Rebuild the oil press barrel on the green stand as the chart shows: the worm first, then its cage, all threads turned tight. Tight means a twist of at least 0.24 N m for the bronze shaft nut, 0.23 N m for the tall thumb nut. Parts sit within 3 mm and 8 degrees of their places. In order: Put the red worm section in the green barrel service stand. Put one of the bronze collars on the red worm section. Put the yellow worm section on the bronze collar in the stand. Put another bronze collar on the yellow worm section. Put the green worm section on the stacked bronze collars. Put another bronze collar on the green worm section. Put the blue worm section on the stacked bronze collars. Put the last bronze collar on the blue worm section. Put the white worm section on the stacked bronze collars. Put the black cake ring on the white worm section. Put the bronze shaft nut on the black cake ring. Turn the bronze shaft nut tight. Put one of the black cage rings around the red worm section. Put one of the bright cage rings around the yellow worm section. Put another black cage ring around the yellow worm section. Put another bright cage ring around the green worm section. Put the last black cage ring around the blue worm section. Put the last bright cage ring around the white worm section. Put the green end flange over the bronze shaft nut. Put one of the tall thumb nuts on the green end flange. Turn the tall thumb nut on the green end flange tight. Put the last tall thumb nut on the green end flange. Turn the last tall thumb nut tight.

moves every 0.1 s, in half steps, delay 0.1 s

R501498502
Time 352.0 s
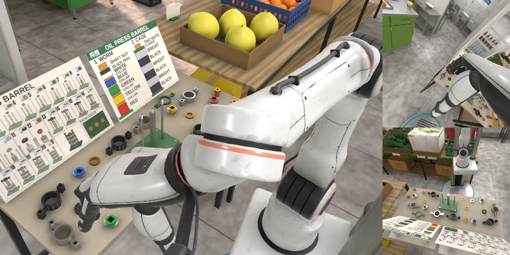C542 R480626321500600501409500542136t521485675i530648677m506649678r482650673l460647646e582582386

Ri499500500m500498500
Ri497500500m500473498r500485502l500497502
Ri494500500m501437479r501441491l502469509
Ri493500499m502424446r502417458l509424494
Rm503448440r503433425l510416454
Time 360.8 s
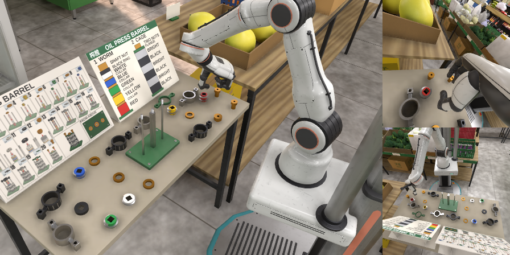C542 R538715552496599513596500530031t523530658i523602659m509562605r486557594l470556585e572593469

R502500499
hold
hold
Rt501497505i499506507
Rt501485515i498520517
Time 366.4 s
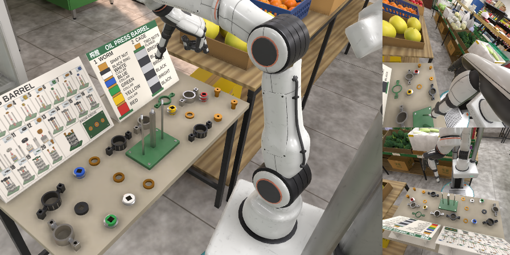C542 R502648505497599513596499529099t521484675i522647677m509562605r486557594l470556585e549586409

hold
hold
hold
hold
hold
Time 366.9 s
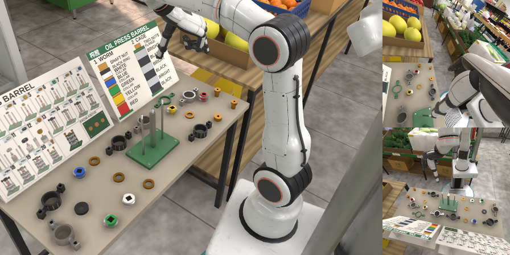C542 R502648505496599513596500529099t521484675i522647677m509562605r486557594l470556585e549586409

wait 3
R502506499e500506500
R502520499e500520500
R502536499e500534500
R502546499e500542500
R502550499e500542500
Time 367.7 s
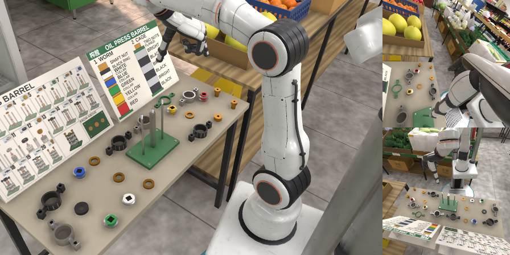C542 R502654505496599513596500529099t521484675i522647677m509562605r486557594l470556585e548592409

R502544499e500542500
R502538499e500542500
R501538497e500542500
R501540497e500542500
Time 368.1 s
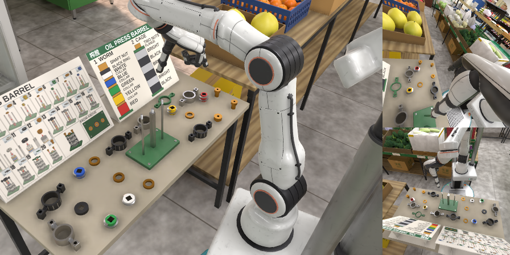C542 R502664505496599513596500529099t521484675i522647677m509562605r486557594l470556585e549601409

R502534499e500542500
R502518499e500534500
R502504499
hold
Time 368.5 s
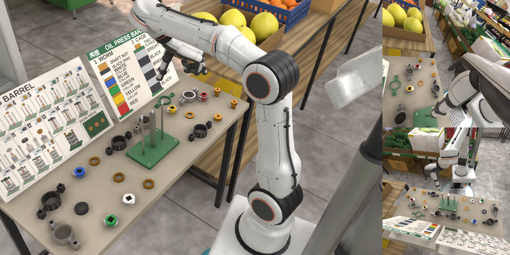C542 R502670504496599513596500529099t521484675i522647677m509562605r486557594l470556585e549608409

hold
hold
hold
hold
hold
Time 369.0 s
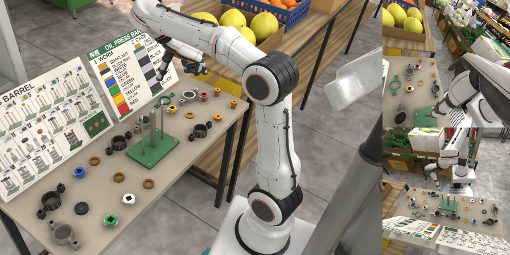C542 R502670504496599513596500529099t521484675i522647677m509562605r486557594l470556585e549608409

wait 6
R509506505503500501500t500509501i500495501
R518514509t500515501i500490501
R526520512505498502500t500515501i500489501
R529522515508498503500t500513500i500491499
R532526516508498503500t500513500i500491499
